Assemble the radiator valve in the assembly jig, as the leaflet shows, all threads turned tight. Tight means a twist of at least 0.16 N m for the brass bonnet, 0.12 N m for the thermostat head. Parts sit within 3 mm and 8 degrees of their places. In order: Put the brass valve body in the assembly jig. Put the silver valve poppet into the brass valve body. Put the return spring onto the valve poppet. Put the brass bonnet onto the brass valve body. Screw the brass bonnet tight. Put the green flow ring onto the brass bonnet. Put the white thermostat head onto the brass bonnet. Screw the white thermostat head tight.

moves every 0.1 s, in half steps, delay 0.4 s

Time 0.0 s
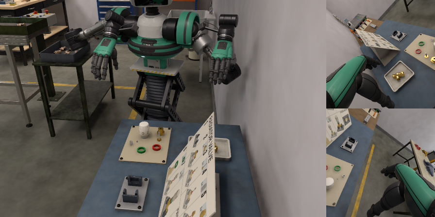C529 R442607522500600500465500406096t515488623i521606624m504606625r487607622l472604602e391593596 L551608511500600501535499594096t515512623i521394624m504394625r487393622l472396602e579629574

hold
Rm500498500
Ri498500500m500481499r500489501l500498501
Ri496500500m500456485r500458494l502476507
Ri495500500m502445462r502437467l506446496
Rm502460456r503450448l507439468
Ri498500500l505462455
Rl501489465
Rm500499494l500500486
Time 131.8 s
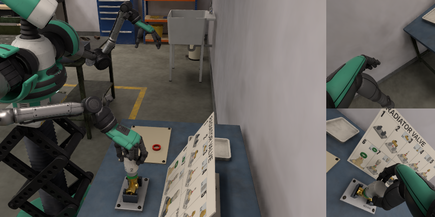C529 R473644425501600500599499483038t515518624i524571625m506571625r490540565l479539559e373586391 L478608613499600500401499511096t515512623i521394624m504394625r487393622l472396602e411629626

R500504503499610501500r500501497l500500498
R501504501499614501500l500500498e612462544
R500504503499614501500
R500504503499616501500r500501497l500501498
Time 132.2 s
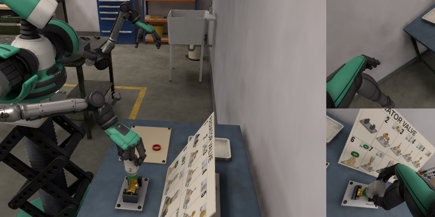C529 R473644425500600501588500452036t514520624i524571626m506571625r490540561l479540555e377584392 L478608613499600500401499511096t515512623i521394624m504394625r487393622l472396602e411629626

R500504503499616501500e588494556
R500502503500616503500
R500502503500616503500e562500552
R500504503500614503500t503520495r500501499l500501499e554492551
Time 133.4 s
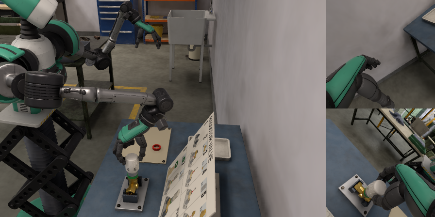C529 R473645426500600499400500493036t515520624i524571626m506571625r490542556l478542551e420579416 L478608613499600500401499511096t515512623i521394624m504394625r487393622l472396602e411629626

R499502499501564499500
R500502497501560499500
R500504497501560499500
R500504497501560499500
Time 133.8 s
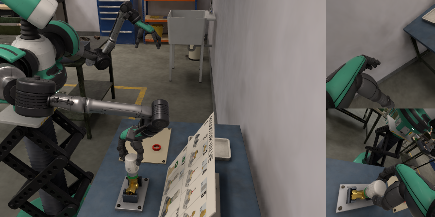C529 R473645426499600500425500566036t515520624i524571626m506571625r490542556l478542551e416582411 L478608613499600500401499511096t515512623i521394624m504394625r487393622l472396602e411629626

R500504497500558500500
R500504497500558500500t507521496i498489498r500501500
R500504497501546499500
R500504497501524499500
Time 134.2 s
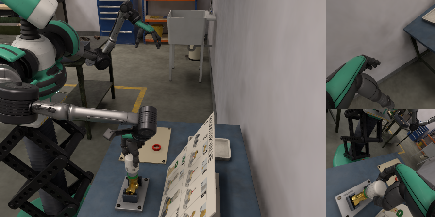C529 R473645426500600500461500592036t513520624i524571626m506571625r490542556l478542551e407582404 L478608613499600500401499511096t515512623i521394624m504394625r487393622l472396602e411629626

Rt510521496m499490497
hold
Rt512522495i498489497
R500502497500500500500
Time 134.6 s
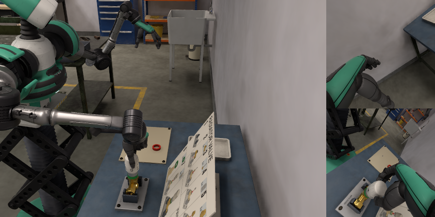C529 R473645426500600500495500600036t510520624i524570626m507571625r490543556l478542551e398583399 L478608613499600500401499511096t515512623i521394624m504394625r487393622l472396602e411629626

R500502497500492500500
R501500499500490500500t506511499i499494499m500495499
Rt499500500i500499500m501500500
R499500499t498499500i500501500m500501500
Rt499499500i500501500m500502500
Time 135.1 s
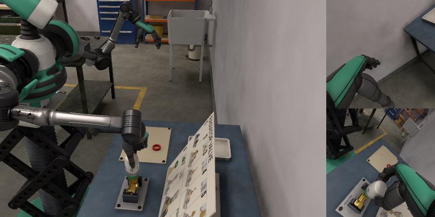C529 R473645425499600500495500600036t510520624i525570626m506571625r490543556l478542551e398583398 L478608613499600500401499511096t515512623i521394624m504394625r487393622l472396602e411629626

Rt500498500i499502500m500502500
Rt500497500i499502500m500502500
R500494500t502492500i499511500m500508500r500498503l500499503
R500484500t503491500i499512499m500511499r500499503
